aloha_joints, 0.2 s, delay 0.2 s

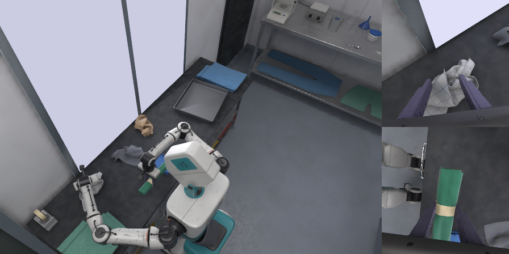R joints 98 13 -83 102 99 -97 -2, 371 5 142, 0 0 -100, 100 5 0, 44. L joints 84 37 -80 67 80 -64 6, 699 226 93, 46 -20 -86, -40 -91 0, 65. Torso joints 255. Base. Camera -202 532 1639, 33 -53 -78, -81 -58 6
[1.474, 0.637, -1.402, 1.165, 1.400, -1.118, 0.111, 0.51, 1.708, 0.227, -1.454, 1.787, 1.736, -1.689, -0.039, 0.35, 0.255, 0.000, 0.000, 0.000]

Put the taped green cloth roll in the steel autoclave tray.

[1.468, 0.616, -1.399, 1.121, 1.403, -1.110, 0.086, 0.58, 1.709, 0.225, -1.454, 1.786, 1.737, -1.691, -0.038, 0.31, 0.255, 0.000, 0.000, 0.000]
